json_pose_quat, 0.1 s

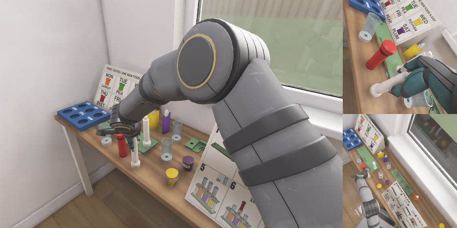R 433 408 105, 0 0 -100, 97 23 0, 21, tips 13 22 105, 18 56 106, 3 55 106. Base. Camera 2 147 532, 83 23 -51, 29 -96 4
{"arm": {"position": [0.433, 0.408, 0.105], "rotation": [0.000, -0.619, -0.785, 0.000], "gripper": 0.021, "thumb": [0.013, 0.022, 0.105], "index": [0.018, 0.056, 0.106], "middle": [0.003, 0.055, 0.106]}, "base": [0.000, 0.000, 0.000]}

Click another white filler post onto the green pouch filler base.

{"arm": {"gripper": 0.005, "thumb": [0.013, 0.022, 0.104], "index": [0.018, 0.055, 0.106], "middle": [0.003, 0.049, 0.105]}}
